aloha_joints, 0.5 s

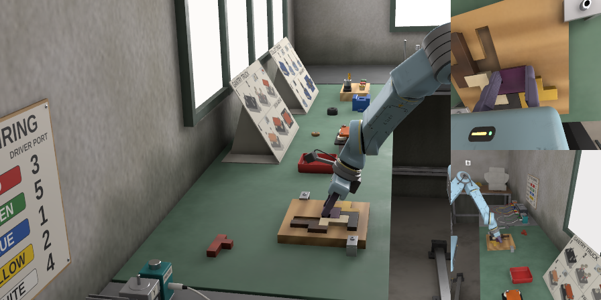R joints -68 58 -57 133 111 41 87, 482 152 40, 44 1 -90, 0 -100 0, 42. Torso joints 528. Base. Camera 344 1582 638, 25 -92 -30, -97 -25 -5
[-1.179, 1.017, -0.994, 2.317, 1.941, 0.724, 1.516, 0.58, 0.528, 0.000, 0.000, 0.000]

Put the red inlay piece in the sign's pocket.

[-1.177, 1.018, -0.996, 2.321, 1.943, 0.729, 1.509, 0.80, 0.528, 0.000, 0.000, 0.000]
